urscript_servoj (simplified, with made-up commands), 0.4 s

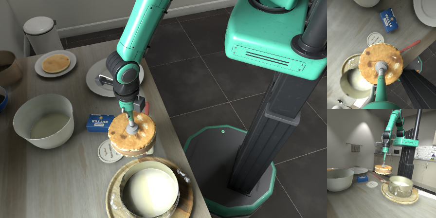R joints -54 52 20 77 -2 31 56, 341 388 171, 1 -1 -100, 0 -100 1, 0. Torso joints 888. Camera 54 778 870, 26 -57 -78, -91 -40 -1
servoj([-0.9481, 0.9022, 0.3473, 1.3435, -0.0263, 0.5463, 0.9698])
rq_move(255)
set_torso([0.888])

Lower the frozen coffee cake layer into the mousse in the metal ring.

servoj([-1.1366, 0.9790, 0.2930, 1.2252, -0.0052, 0.6441, 1.1405])
